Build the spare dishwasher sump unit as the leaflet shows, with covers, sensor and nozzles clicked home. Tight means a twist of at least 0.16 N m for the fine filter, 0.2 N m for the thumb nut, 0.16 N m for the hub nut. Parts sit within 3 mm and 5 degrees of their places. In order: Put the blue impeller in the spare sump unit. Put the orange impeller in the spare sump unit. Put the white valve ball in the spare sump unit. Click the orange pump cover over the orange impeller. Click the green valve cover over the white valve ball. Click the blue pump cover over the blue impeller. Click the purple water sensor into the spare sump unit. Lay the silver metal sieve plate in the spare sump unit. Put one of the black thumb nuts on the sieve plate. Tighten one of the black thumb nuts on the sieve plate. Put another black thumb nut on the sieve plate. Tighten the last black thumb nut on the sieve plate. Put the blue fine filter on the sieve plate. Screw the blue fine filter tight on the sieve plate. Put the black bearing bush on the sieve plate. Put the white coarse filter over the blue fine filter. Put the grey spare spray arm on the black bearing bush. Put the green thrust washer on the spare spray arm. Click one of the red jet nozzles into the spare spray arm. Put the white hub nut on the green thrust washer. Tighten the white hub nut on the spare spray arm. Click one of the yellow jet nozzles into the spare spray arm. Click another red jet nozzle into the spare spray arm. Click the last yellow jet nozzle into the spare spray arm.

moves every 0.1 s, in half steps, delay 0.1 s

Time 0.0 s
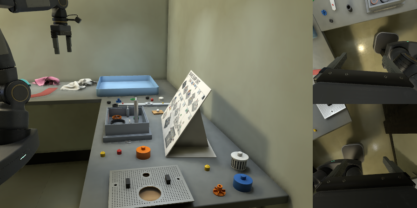C517 R404526346500600500488500401110e327479347 L386522537500600500488500401110e340474475

hold
B502502502
B509508507
B517517513
R505500504 L505502504 B526526520
B533534525
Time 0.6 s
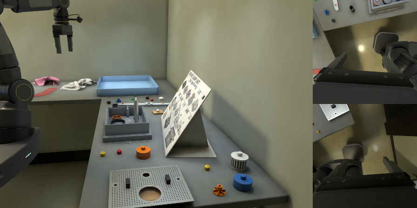C517 R413526354500600500491500400110e337479353 L388522544500600500491500400110e345474481

B539540530
B542544533
B544546536
B546548537
B546548537
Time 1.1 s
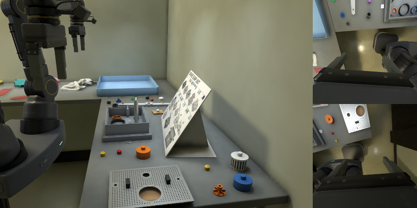C517 R447526386500600500504500400110e370479375 L398522572500600500504500400110e363474503

B544545535
B540541532
B534535527
B528529523
B521521517
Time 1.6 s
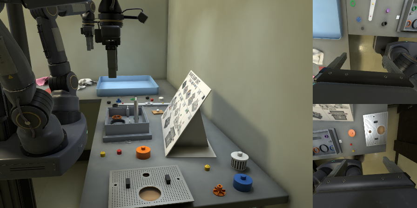C517 R474526420500600500515500401110e397479398 L404522599500600500516500401110e376474525

B513513510
hold
hold
hold
hold
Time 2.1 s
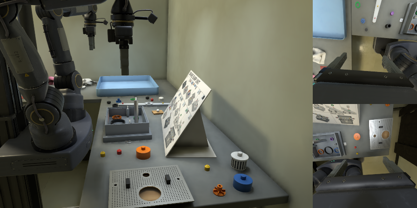C517 R476526422500600500516500401110e401479402 L404522601500600500517500401110e378474528

hold
L499500502
hold
hold
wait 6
R524502489502510494460 L516514505500522500460
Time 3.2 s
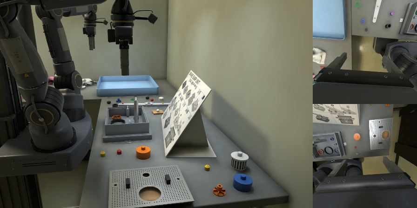C517 R476526423500600500516500401110e402479402 L405522601500600500515500401110e378474528

R550508478501520487460 L535534513500548500460
R577530469501530479460 L554570520500568500460
R594552461500536474500 L563600524500582500500
R600566455498538473460 L566612523500586500460
R604568453497540472465 L567614525500588500460
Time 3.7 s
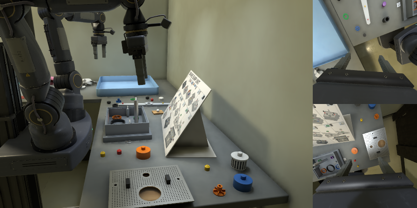C517 R499537413519598497486500401070e409478404 L420545607499600500449499414070e377474541

R601566454494540472500 L566614523501588498474
R601568451491540473500 L566616523501588498500
R595574452492536476500 L561618523501582498500
R589578455492530478500 L554620520501572498500
R580586457492524483500 L541624514501556498500
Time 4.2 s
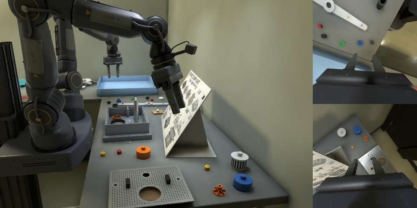C517 R524557401536592482455500411045e426480406 L436577613500600500404500471046e386479563

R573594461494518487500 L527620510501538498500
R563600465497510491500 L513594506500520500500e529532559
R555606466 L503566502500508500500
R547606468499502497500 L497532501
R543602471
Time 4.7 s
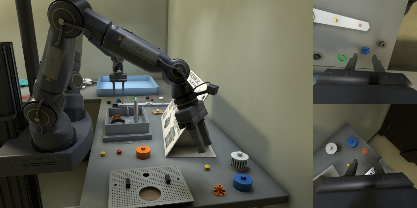C517 R539582393539589477449500414045e449489407 L439595614499600499401499484046e393486576

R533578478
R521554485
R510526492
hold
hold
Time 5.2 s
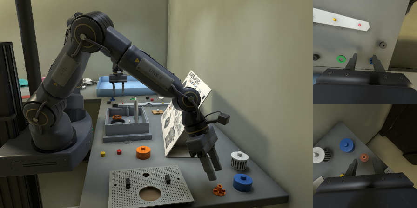C517 R544594389539589477449500414045e458496407 L439595614500600500401500484046e393485576

hold
hold
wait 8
L490488505500480500500
L481480511500458500500
R497498498 L473482516501438498500
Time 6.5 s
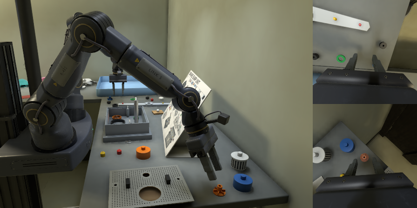C517 R544594390539589477449500414045e458496407 L438594615500600500403500474046e392485575

L468490520500420500500
L463496524500412500500
L465498525500412500500
L464502527500412500500
L463504524500410500500
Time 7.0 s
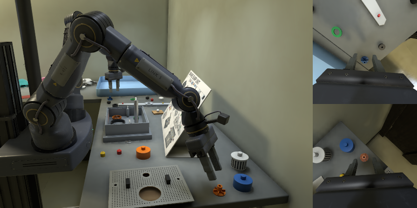C517 R544594389539589477449500414045e458496406 L430592621500600500446500416046e392484574

L463506524502412501500
L467508522502418501500
L475512517500438500500
L484514511500460500500
L492510505500482500500
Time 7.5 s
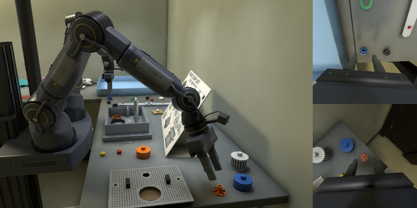C517 R544594389539589477449500414045e458496406 L422595626500600500511500401046e392485575

hold
L498500499500500500500
hold
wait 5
R508522498 L498520499
R518544495 L498540499
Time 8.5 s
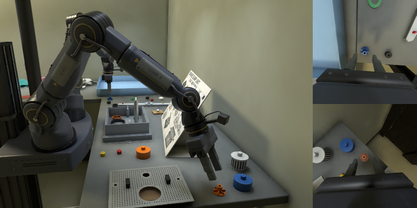C517 R544594389539589477449500414045e459497407 L422596627500600500516500401046e393486576

R522550492 L500544500
R515536491 L499532502
R506520494 L496518500
hold
hold
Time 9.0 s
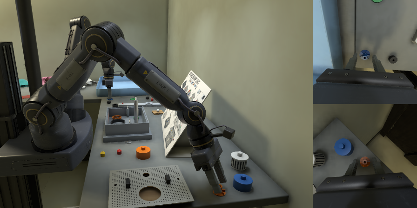C517 R548604388539589477449500414045e464503406 L421605627500600500516500401046e395488581

R498498499500500500460 L500498500500500500460
R498498499500500500460 L500498500500500500460
R498498499500500500460 L498498499500500500460
R498498499500500500462 L498498499500500500460
hold
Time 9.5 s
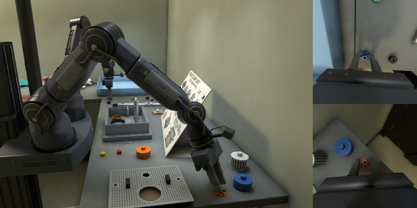C517 R548604388539589477449500414014e464502406 L422605627500600500516500401014e395488581

hold
hold
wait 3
L500466493
L503436481500504500500
L512426444500512500500
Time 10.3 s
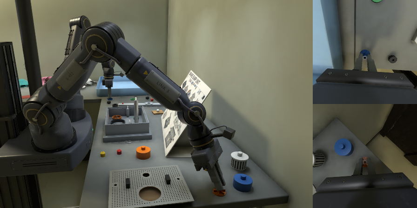C517 R549604388539589477449500414013e464502407 L422598625500600500515500401014e393485576

L521442404500520500500
L529460378500524500500
L530476369498526499500
L530484369498528499500
L530486369498528499500
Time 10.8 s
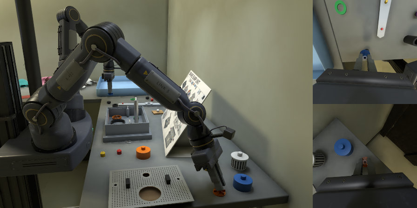C517 R548604388539589477449500414013e464503406 L429588595500600500494500400014e383478559

L531486368499528502500
L530486372499526502500
L530486372498526499500
L531484370497528498500
L531484368497528501500
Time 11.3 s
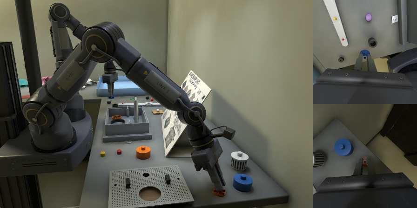C517 R549604388539589477449500414013e464503407 L437585565500600501472501404014e377477555

L531486368497528501500
L531486370498526499500
L532484369498526499500
L532484369497528501500e604514541
L532486369497528501500e627520532
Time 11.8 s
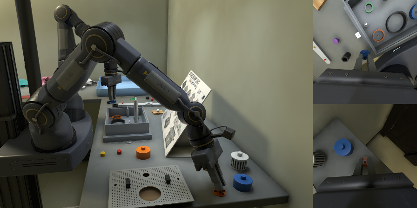C517 R549604388539589477449500414013e465502407 L445581530500600502449501414014e393479564

L532486369496526500500
L532486366497526501500
L531492368497526501500
L529504374498526499500
L522536395498522499500
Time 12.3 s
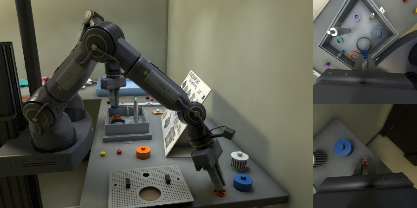C517 R549604388539589477449500414013e464502407 L454578496499600500429500429014e428486557

L515564429498516499500
L508564465
L502548489
L498522503
L498508503
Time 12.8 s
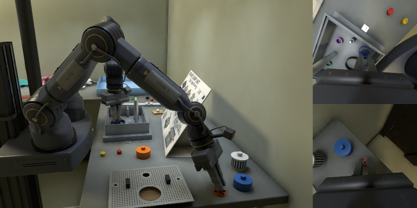C517 R549604388539589477449500414013e464502406 L457592482500600500423500436014e441492547

hold
hold
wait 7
L498498503
hold
hold
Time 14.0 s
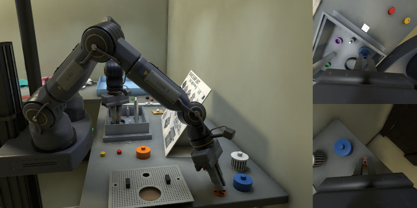C517 R549604388539589477449500414013e464502407 L457592483500600500423500436014e441492547

hold
L498504503e508508505
L498512506e511510505
L498518506
L496520502500502500500
L497522501
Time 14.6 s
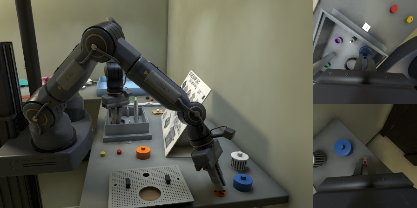C517 R549604388539589477449500414013e464502407 L457595483500600500423500437014e443494548

L499522502
L497514501
hold
hold
hold
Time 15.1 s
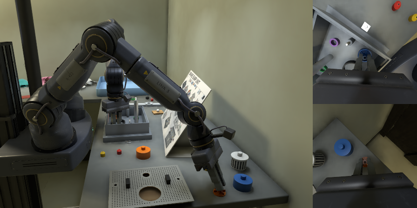C517 R549604388539589477449500414013e464502407 L457598483500600500422500437014e445495546

R487468509 L498498503500500500510
R474436519498498499500 L498498503500500500508
R455410537498494499500
R437406557500490500500
R427420579500484500500
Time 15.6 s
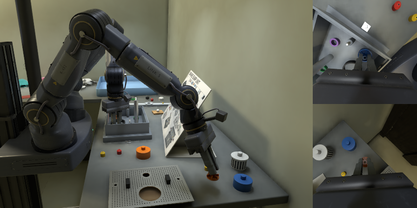C517 R538586397541589479454500411013e452491408 L457598483500600500422500437014e445495546

R422444595500478500500e421452504 L498494503
R422468607501474503500 L500468504500498500500
R422484614501470503500 L502438511500496500500
R422492617500468500500 L511426545500484500500
R421494615500468500500 L521434582500470500516
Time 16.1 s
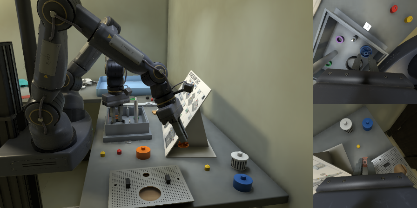C517 R520580422544589488475500403013e434481410 L459588487500600500426500433022e437490552

R420494617502468501500 L527458610500462500500
R422494614502470501500 L533484619500460500500
R422494614500468500500 L546498620500458500500
R421494615500468500500 L559500619500460500500e468506542
R419494614502468501500 L568500613503462499500e489512536
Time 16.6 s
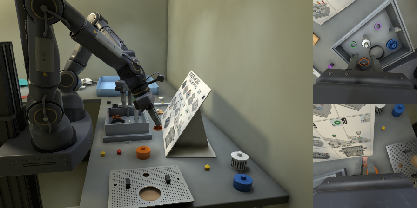C517 R500578452546589501504500400013e425478412 L470583517500600499454499411038e421487567

R419494614501468503500 L574502607503464499500
R420494613500468500500 L579502599500468500500
R420494613500468500500 L585502597500470500500
R420494613502468501500 L589502595501470498500
R420494613502470501500 L586508591501470498500
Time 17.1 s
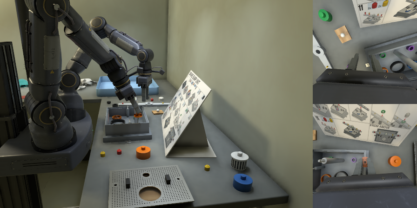C517 R477577485543589516535500406013e427477418 L494583547500600499486499401038e425493573

R419494614502468501500 L581530585501474498500
R419494614500468500500 L569552571501478498500
R420502610500468500500 L542558542503486499500
R422514607502470501500 L518550516
R437542586502476501500 L503528499
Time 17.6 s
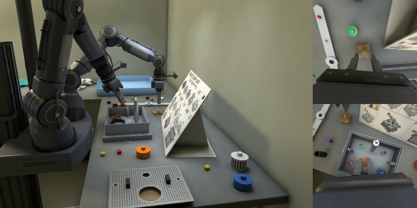C517 R458577512538589526557499418013e432477435 L506595560499600500500500400038e437503576

R454566561502482501500
R477566528e519518570 L499500497
R491548506
R499524497500500500500
hold
